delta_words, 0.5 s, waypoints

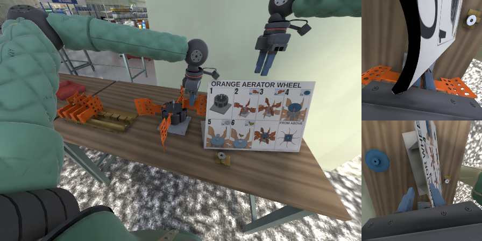R 324 176 495, 0 99 -15, -3 -15 -99, 40. L 53 315 479, 0 100 -1, -27 -1 -96, 7. Base. Camera 474, 0 66 75, 100 0 0

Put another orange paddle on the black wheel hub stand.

R right 0 L right 2 down 7 near 1 tipaway 0 close 7 B500500500
